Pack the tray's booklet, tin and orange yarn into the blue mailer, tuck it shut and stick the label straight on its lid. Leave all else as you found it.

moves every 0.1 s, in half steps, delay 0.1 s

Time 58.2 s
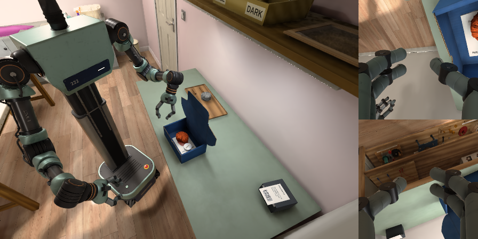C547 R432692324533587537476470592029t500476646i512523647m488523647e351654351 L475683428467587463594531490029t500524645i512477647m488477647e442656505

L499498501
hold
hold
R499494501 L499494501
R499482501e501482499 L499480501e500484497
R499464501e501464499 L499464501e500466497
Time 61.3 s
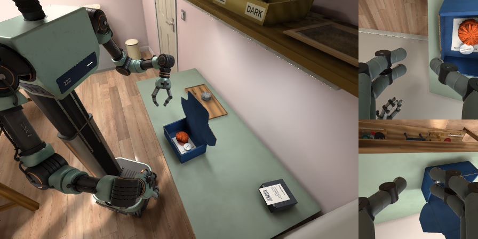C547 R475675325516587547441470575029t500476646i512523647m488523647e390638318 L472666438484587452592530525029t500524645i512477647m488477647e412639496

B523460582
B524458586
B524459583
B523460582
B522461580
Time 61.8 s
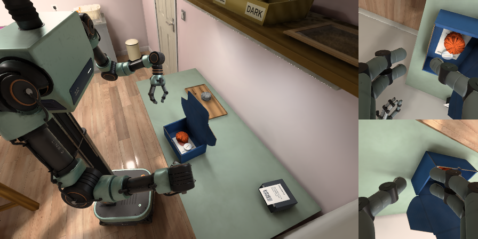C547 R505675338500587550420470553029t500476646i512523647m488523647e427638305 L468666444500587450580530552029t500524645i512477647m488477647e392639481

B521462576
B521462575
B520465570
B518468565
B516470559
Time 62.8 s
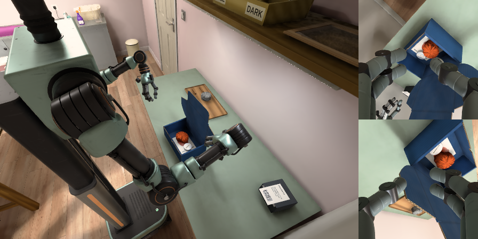C547 R540675373478587544405470511029t500476646i512523647m488523647e485638307 L459666450523587455547530583029t500524645i512477647m488477647e374639449

R499498499501500501500 B503494513
hold
hold
hold
hold
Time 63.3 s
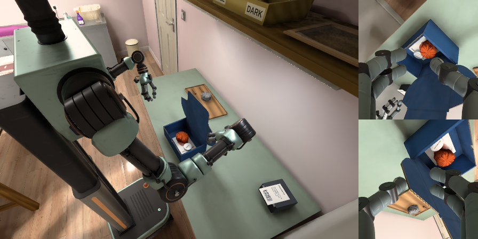C547 R543675377475586544405469506029t500476646i512523647m488523647e491637309 L457666451525587457544530585029t500524645i512477647m488477647e373639445

hold
hold
R499492504 L517498503
R496484513500502500500 L538498508
R497478520 L563498511500502500500
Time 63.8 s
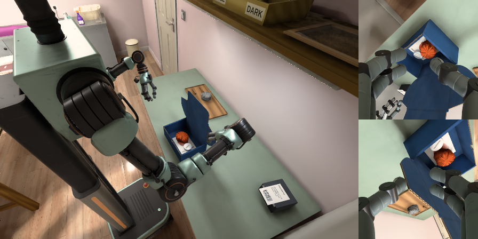C547 R542675377475586544405469506029t500476646i512523647m488523647e491637310 L459666451525587457544530585029t500524645i512477647m488477647e375639445

R498476521500502500500 L582498515
R498474527500504500500 L592498517500502500500
R495476527500504500500 L592498517500502500500
R495490521 L589496517501502499500
R494506514500502500500 L589496517503502500500
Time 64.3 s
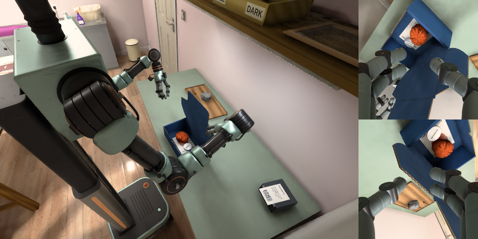C547 R542669384476586544405469509029t500476646i512523647m488523647e491638315 L480666455524586455545531584029t500524645i512477647m488477647e403641441

R496520507 L587498518503502500500
R497526503 L583502517
R499530501 L559520512
R497528500 L530538505500500500500
R496526499 L507550502
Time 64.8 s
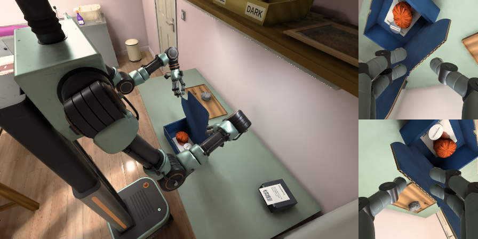C547 R542674386476586544405469510029t500476646i512523647m488523647e489639318 L502668460523587456547530583029t500524645i512477647m488477647e424633442

R496524499 L499552501501500499500
R496522499 L494548500
R496520499500504500500 L496540499500496500500
R492510497494520508500 L493520493496480510500
R485498496488538520500 L487502490491460520500
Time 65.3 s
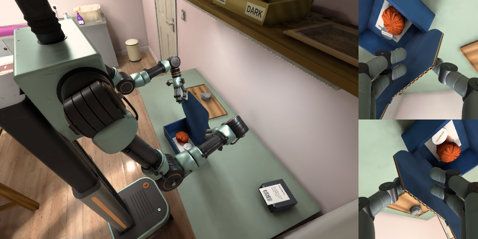C547 R542681386477586545405469511029t500476646i512523647m488523647e488639318 L504681460523587455546531583029t500524645i512477647m488477647e424634441

R479492495487548524500 L483494486487452524500
R477494497488548525500 L482494484487452524500
R476496498490546524500 L483494483488454522500
R477496500488546522500 L488496481488454522500
R477496502488544522500m500500499 L492496480487456524500t500499500
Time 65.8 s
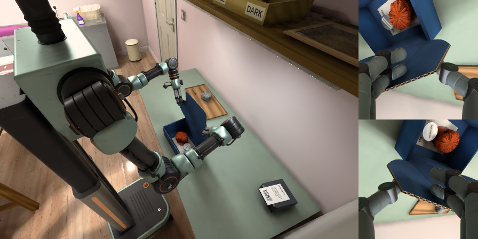C547 R537681386477587545426455549031t500475646i512523647m488523647e484641316 L500681457523587456503545589031t500525645i512477647m488477647e421636438

R479496507490544524500t500502499 L493496479486456522500t500498500
R479496510490546524500t500503499 L495498477487454521500t500497500
R477498511488546525500t500504499m500502500 L495500474487454524500m500498500
R477500514487548527500 L496500473485452525500t500496500
R477500517488548525500t500505500 L498500472487452524500
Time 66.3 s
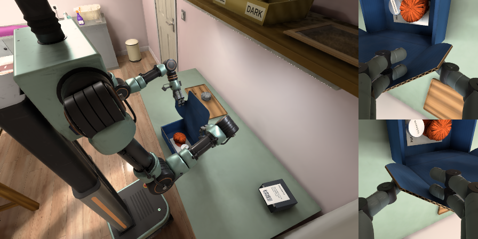C547 R532681387477587544463450579031t500474646i512523647m488522646e480642317 L498680452523587456457550576031t500526646i512477647m488478647e419638434

R471500519493530515500m500501501 L499500465491470514500t500496500
R464498526497512506500 L499500456m500501500
R461498535t500503499 L505500448t500497499
R464498538501498499500i500495500m500496500 L511500451i500505500m500504500
R477498525504488493500t500501500i500494500m500494500 L508498468503510494500t500499500m500505500
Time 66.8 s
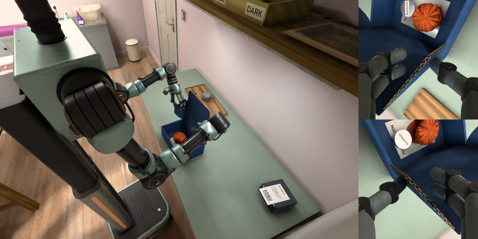C547 R524681392477587544489453587030t500476646i512523647m488524647e473644323 L499681443523587456436548560029t500523646i512477647m488477647e419640426

R493496507507478490500i500494500 L500496489506520489500i500506500m500505500
R499496496507476487500i500495500m500494500 L494496500507526487500i500505500m500505500
R500496494506476489500t500501500i500494500m500494500 L496496501506524489500i500506500m500505500
R499498496503484492500i500494500m500494500 L496496501503516492500i500506500m500505500
Ri500494500m500494500 L497498500i500506500m500505500
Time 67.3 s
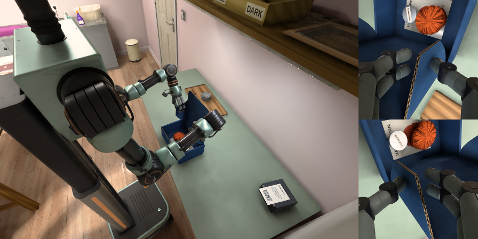C547 R522680395477587544470450582023t500476646i512515647m488516647e470644325 L499680439523587456451549572022t500524646i512485647m488484647e419640422

Ri500494500m500494500 Lt500499499i500506500m500505500
Ri500494499m500494499 Li500506500m500505500
R497498500i500494499m500494499 Li500506500m500505500
Rt500502499i500498499m500497499 Lm500505500
Rt500506498i500497499m500498499 Lt500499500m500505500
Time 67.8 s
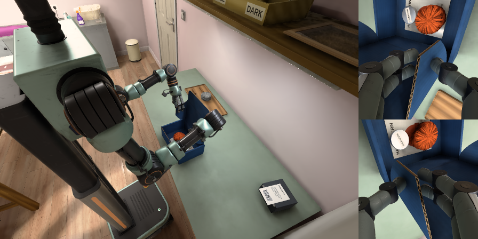C547 R522680395477587544468451581014t500476646i512506647m488508646e470644325 L499680439523587456453550573015t500524646i512493647m488491647e419640422

Rt500508498i500497499m500498499 Lt500495499i500503499m500502499
Lt500493498i500503498m500502498
Ri500498499m500498499 L499498499t500492498i500504498m500503498
Rt500505498i500498499 Lm500502499
Rt500504499m500498500
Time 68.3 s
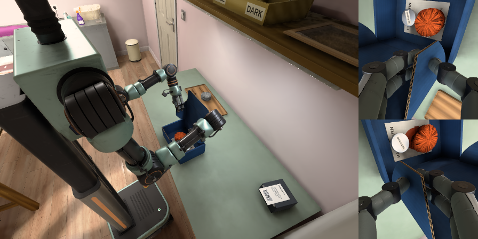C547 R522680395477587544468451581006t500481645i512503645m488505645e470644325 L499680439523587456453550573007t500521645i512498646m488495645e419640422

Li500502499m500501500
R496498499501500499500t500504499 L497498497t500495499i500503499m500502500
R490502496504500493500t500505498i500497499m500498499 L492502494504500493500i500504499
R483506491507500487500t500506498m500497499 L483506491507500487500t500494498m500503499
R476510490510500482500t500507498i500496499 L476510487507500482500t500493498i500506498m500503499
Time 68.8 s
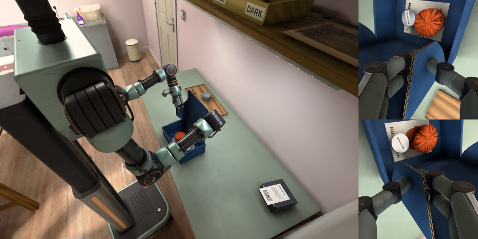C547 R521681395479587545467450580004t500482645i512502645m488503645e468645324 L499681439525587457454550574003t500519645i512499645m488498645e418641421

R472512488512500478500t500507498i500495498m500497499 L473514484512500478500t500492497i500507497m500504498
R469518485513500473500t500508498i500494498m500497499 L469520483513500473500t500491497
R468524484516500471500t500509497i500493497m500496498 L466526483515502469500t500490496i500508496m500504498
R463534482520500464500t500510496m500496498 L465534481519502462500t500489496m500504498
R461540482523500458500t500511496i500491496m500495498 L464540480520500458500t500489496i500509496m500505498
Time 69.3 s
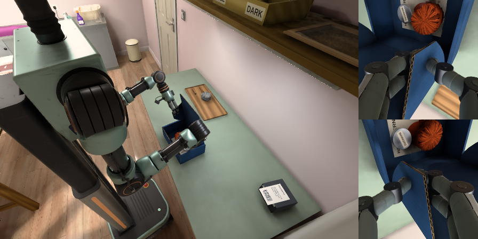C547 R515685391497584555456450574001t500483645i512502645m488501644e451646315 L492685436543584466465550579001t500518644i512499646m488500644e402645411

R461546482522500456500t500512496 L462546478522500456500t500488496i500510495
R465546484522500456500t500512495i500490495m500494497 L466548483522500456500i500511495m500506498
R473546487520500461500t500513495i500489495 L473548487520500461500t500487495i500512494m500506497
R480544491517500466500t500514495i500488494m500493497 L479544490517500466500t500486495m500507497
R487536496513500473500 L486538491513500473500
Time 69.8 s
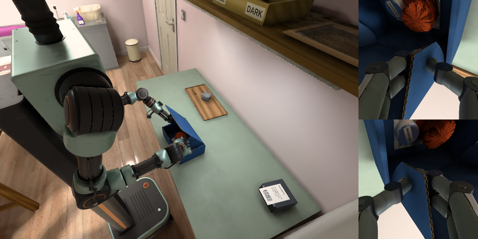C547 R507696387526567570438456565000t500484644i512502646m488500644e427639305 L485696432572567481483544588000t500517644i512500646m488500645e379643398

R490532496512500478500 L489532494512500478500
R492524497510498482500 L493526496510500482500
R494520497507498487500t500510496i500491496m500495498 L493522496507500485500t500490496i500509495m500505497
R496512499504500493500t500504499i500497499m500498499 Lt500497499i500503499m500502499
Rt500499500i500501500m500501500 L499506499t500501500i500499500m500499500
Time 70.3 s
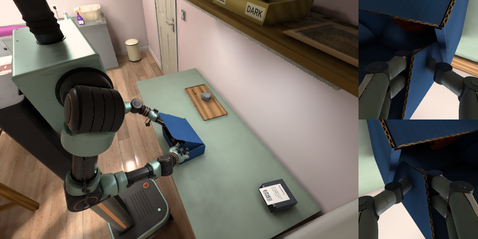C547 R505704386538553576430463561000t500484645i512502646m488500645e423638303 L483703431584553487491537593000t500517645i512500646m488500645e373642397

Rt500498500i500502500m500502500 Lt500502500i500498500m500498500
Rt500497500i500503500m500503500 Lt500503500i500497500m500497500
Rt500496500i500504500m500504500 Lt500504500i500496500m500496500
Rt500491500i500515500m500515501 Lt500509500i500483500m500484501
Rt500490500i500515500m500515501 Lt500510501m500484502
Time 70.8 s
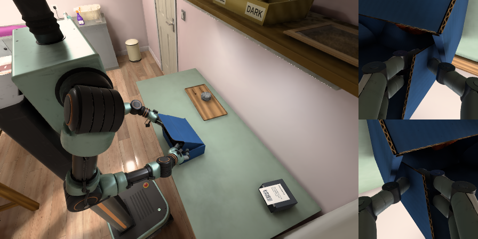C547 R505704386539552576430464561007t500480645i512505646m488503645e423638303 L482704430584552487491537593007t500521645i512497646m488497645e372642397

Rt500491500m500513501 Lt500510501
Rt500494501m500507501 Lt500507501m500493501
hold
hold
Rt500499500m500501500
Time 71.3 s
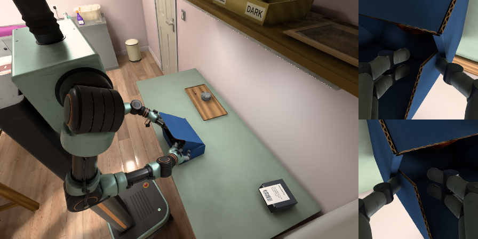C547 R505704386539552576429464561033t500469645i512520646m488519646e423638303 L482704430584552487491537593033t500531645i512481646m488481647e373642398

Li500499501
Rt500501500 Lt500501501
Lt500501500
Lt500500501
Rt500502500
hold
Rt500502500 L500500500t500499500
Rt500502500
hold
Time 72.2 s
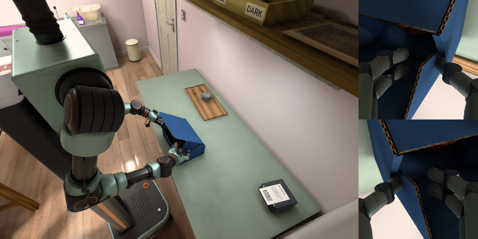C547 R505704386539552576429464561032t500471645i512520646m488520646e423638303 L482704431584552487491536593033t500530646i512480647m488480647e372642397

Rt500502500
hold
Rt500502500 Lt500499500
hold
Lt500498499
hold
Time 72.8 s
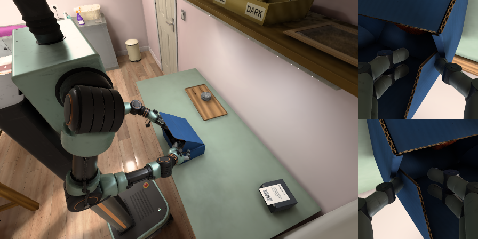C547 R505704386539552576429464561030t500472646i512520646m488520646e423638303 L482704431584552487491536593032t500530646i512480647m488480647e373642398

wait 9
Lt500498500
hold
hold
hold
hold
hold
hold
hold
hold
Rt500501500
Rt500500501
Rt500500501 Lt500499501
Rt500501500
Rt500500499
Lt500499500
hold
hold
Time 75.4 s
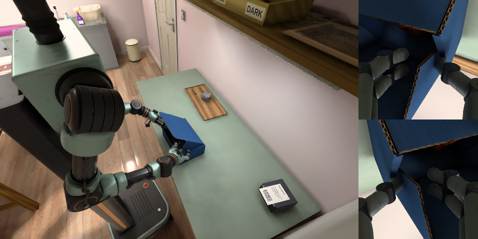C547 R505704386539552576429464561030t500472646i512520646m488520646e423638303 L482704431584552487491537593031t500528646i512480647m488480647e373642398

Lt500500499
R500498500
hold
Rt500501500
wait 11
Lt500499500
hold
hold
hold
hold
hold
Rt500501500
R497500497 L496498499
R486496486t500501500 L483496497
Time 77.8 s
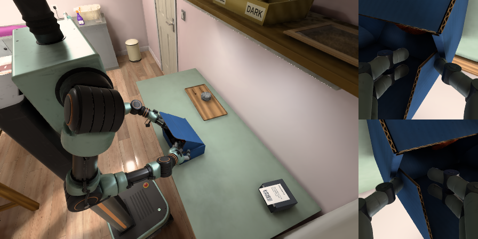C547 R505704386539552576429464561030t500472645i512520646m488520646e423638303 L482704431584552487491537593032t500529645i512480647m488480647e373642398

R475490469500498500500t500493501i500508500m500508500 L467492498i500505500m500504500
R474482450501492507500t500482500i500517500m500517500 L455484499494500500500i500506500m500505500
R487472438503486517500t500477500i500522500m500522500 L449476499486500503500t500501500i500506500m500505500
R525462440504482533500t500486499i500517500 L455466502474500508500i500506500m500505500
R563458447504480547500t500496499 L463458508463498514500i500506500m500505500
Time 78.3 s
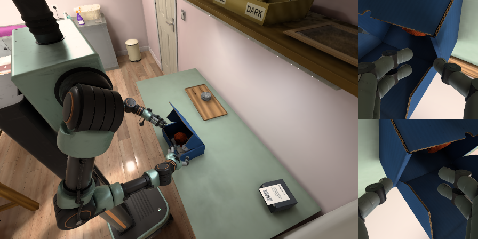C547 R501700375529554579429457555065t500454646i512537646m488537647e424634291 L472701430583553484491543590026t500529645i512485647m488485647e364640399

R598462475503494558500t500503500 L472444514452496522500i500506500m500505500
R613474507502516565500 L479432518443494527500i500506500m500505500
R613480538502534574500 L481422524439492534500i500506500m500506500
R600486557503542578500 L484416524436488540500i500505499m500506500
R584492569502546579500t500501500 L491414520437484544500t500497500m500502499
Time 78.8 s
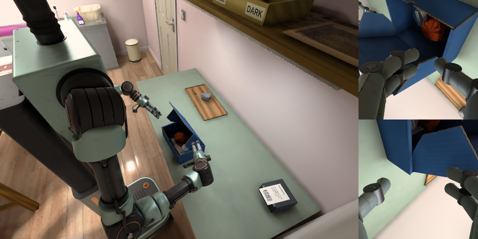C547 R526692375502559581471423557070t500455646i512543646m488543646e459637282 L465683434571558461471575560019t500529645i512494647m488492647e354638416

R575496577499550585500 L500412511438480551500t500486497i500509496m500508496
R560500579496550588500 L510416504440474553500t500495500i500501500m500502500
R547500580494548592500 L520418497441470554500t500496501
R527502580493546590500 L528426492444468554500t500498502
R509502581489546589500 L536430488444466554500t500496501
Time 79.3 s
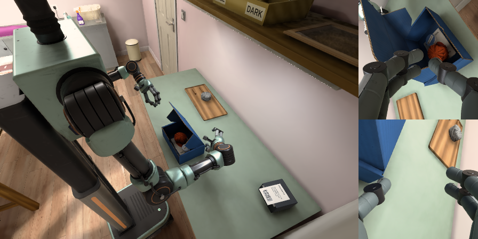C547 R543692396490558581557437552070t500456646i512543646m488543646e479642308 L467661435554561441428569506008t500522645i512497646m488496646e362638437

R489506580487544590500 L541436485445466556500t500494500
R473508579485544590500 L546442484447466557500t500494499i500499500
R461512577482544590500 L550448482450466560500t500494500
R454512576479542587500 L551456481451468562500t500494500
R448514573475542589500 L551464478454470564500t500495500
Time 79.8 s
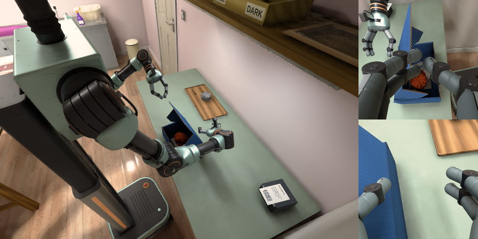C547 R537695418475555580597512522070t500456646i512543646m488543646e487639330 L479646431543554428411515458000t500514646i512496646m488496647e387643437

R444514571470542587500 L548472478458472566500t500494500
R444514563469540580500 L543480478464474563500t500494500
R450512552471534567500 L536490479469478558500t500492496i500506497m500506497
R456514538475526552500 L526498478477482551500t500482490i500514493m500514493
R459518523483516534500 L519508476482486539500t500481489i500516492m500516492
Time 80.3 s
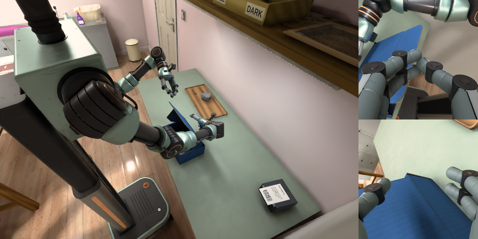C547 R524699435463553576565574480070t500456646i512543646m488543646e488634345 L491641426531549419433451445000t500506645i512497646m488497646e410642433

R462520512491508517500 L509514478490492524500t500485492i500512494m500512494
R465520507 L502520479496496513500t500492496i500506497m500506497
R473514504499502501500 L497518483t500499499i500501500m500501499
R484506501 L496510490t500502500i500498500m500498500
Li500499500m500499500
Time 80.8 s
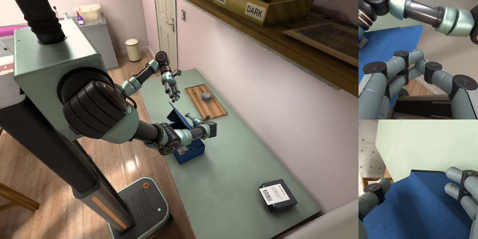C547 R515705438461553575554579472070t500456646i512543646m488543646e485634349 L493645421527548417445437445000t500505644i512498646m488498646e414641427

R499498499
hold
hold
R499498499501500501500 L499500496500498503500
R499498499500502503500 L500502494497496506500
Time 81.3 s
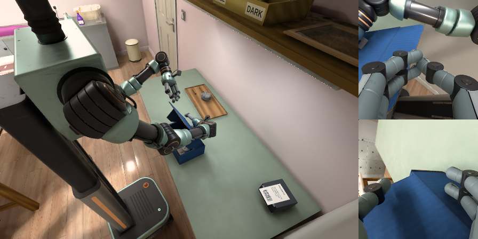C547 R515705438461553575554579472070t500456646i512543646m488543646e485634349 L493645421528548417445437445000t500506644i512497645m488497646e414641427

R499496499 L502504493497496506500m500501500
R499496499499502501500 L493508490499498504500i500501500
L476518484t500499500
L465526481501502496500
R496496499501498499500 L459530481503504492500
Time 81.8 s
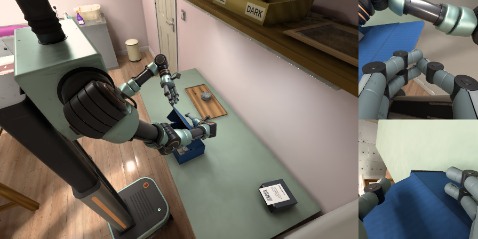C547 R515705438461553576552580471070t500456646i512543646m488543646e485634349 L491649418528548417448434445000t500506644i512498646m488498646e412642424

L462528481504504490500
R496498499500498497500 L466526483506506486500
R499498499501498496500 L465528481509512478500
R497498497501498496500 L459532478515520461500
R497500497503496494500 L455542474522526442500
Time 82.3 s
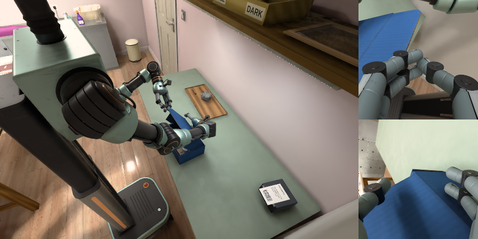C547 R515704438461553575555579473070t500456646i512543646m488543646e485633349 L481656414529549418435447445000t500507645i512498646m488500645e401645418

R496500496504494493500 L452556471529530430500
R496498496506494492500 L454570472535526427500i500501500
R494498494506492489500 L459582478536514431500
R492500494506492489500 L469592483532504438500
R492502494506490489500 L480602488526502449500
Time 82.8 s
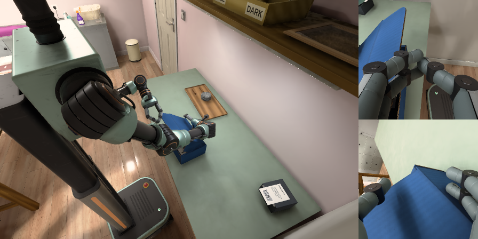C547 R514704438462553576563575480071t500456646i512543646m488545647e484634349 L469673407545550426412512454000t500507645i512498646m488501645e380645407

R490506493506490489500m500496500 L499606499519500462500t500498499m500496501
R492506491504492490500m500494500 L521606510510500479500t500499499
R492506491503494492500m500493500 L537594518m500496501
R494502494503494492500 L546566522497500506500
R492502494504494493500m500496500 L542540520494500514500
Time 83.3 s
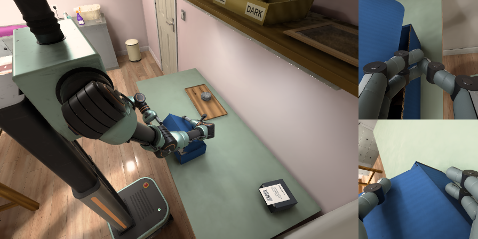C547 R513705437462553576572568488070t500456646i512543646m488543647e482636347 L472698409556546431417536457000t500507644i512498646m488499645e375644406

R492500494504494493500 L530522513493500518500
R493500496503496494500 L515510507493500515500m500499500
R493500496501498496500 Lt500499500
Rm500498500
hold
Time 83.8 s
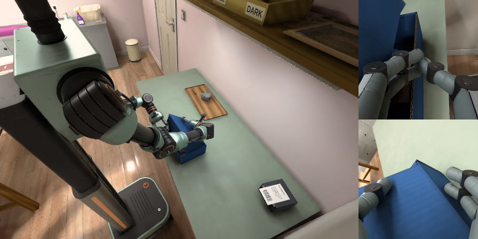C547 R512705436462553576576564493069t500456646i512543646m488542647e481636347 L477703412551548429414525455000t500507644i512498646m488498645e385646412

R494500497
L503496500
hold
L504498501
L504498501
R493502496501498496500m500498500 L503500500499500501500
R490502496506494489500 L499506499499500504500t500499500
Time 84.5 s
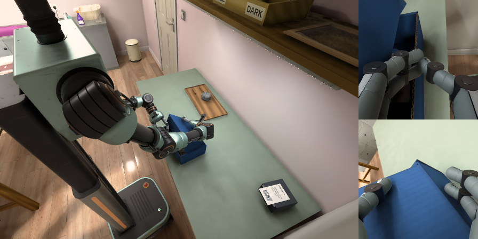C547 R512705436462553576576565493069t500456646i512543646m488542647e481636347 L478703412551548429414524455000t500507644i512498646m488498645e386646412

R486506494509492480500t500499500m500499500 L494514497497502506500m500500501
R482510493512490472500 L490522496497502506500m500499500
R480512491513488468500m500501500 L490522496497500506500t500498499
R480514491513488468500 L493518496499500504500m500499500
R482516493510488470500 L489508494499500504500
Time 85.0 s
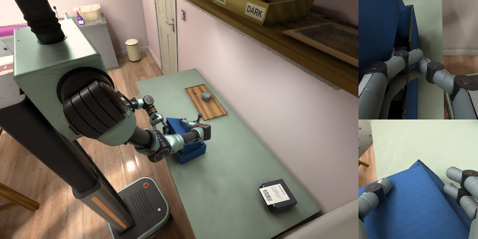C547 R511706436467552579587550503068t500457645i512543646m488541647e475639344 L476707411548549427413519455000t500507645i512498646m488499645e387646413

R485518493509488472500t500496500m500501500 L479502490498500507500
R487518493507490473500 L472490485497500506500
R489518494506490475500t500494500 L468480484497502503500
R489516494506490475500t500494500 L466476483499502501500
R493508498507490473500 L465478481
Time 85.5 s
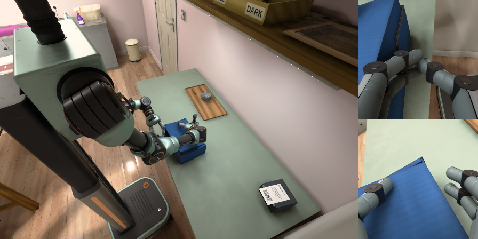C547 R509708436473552581595528514068t500457645i512543646m488542647e471640343 L470707408546549426412514454000t500507644i512498646m488498646e382645411

R493508498507492476500 L469482483
R494508497506494480500 L476486487500500500500t500498500m500501500
R496508499503494486500 L485490493
L493494496
Rt500498501
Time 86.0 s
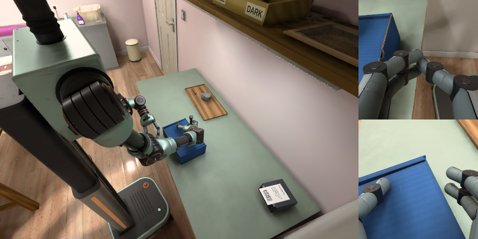C547 R508709436477552582597510521071t500455645i512543646m488542647e469641342 L463703405546550426412514455000t500506645i512498646m488498646e375644407

Lt500499499
Rt500499501
hold
Rt500500501
R497498494 L493496504
R500480489 L481490512
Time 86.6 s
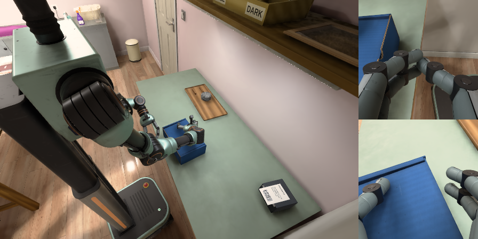C547 R508709436476551582597510522071t500454646i512543646m488542647e470641343 L463702404546549426412514455000t500507645i512498646m488498646e375644407

R510460479499502496500t500506499i500492500m500492500 L466482525t500501500i500499500m500499500
R523442464499506493500t500510499i500488500m500488500 L449478536t500510501i500488501m500488501
R538444444497508489500t500510499i500488500m500488500 L446482539t500522501i500475501m500475501
R555454422493512484500t500512500i500488500m500488500 L456486535t500525500i500472500m500472500
R571468406489516480500t500512500i500488500m500488500 L470492524t500519500i500479500m500479500
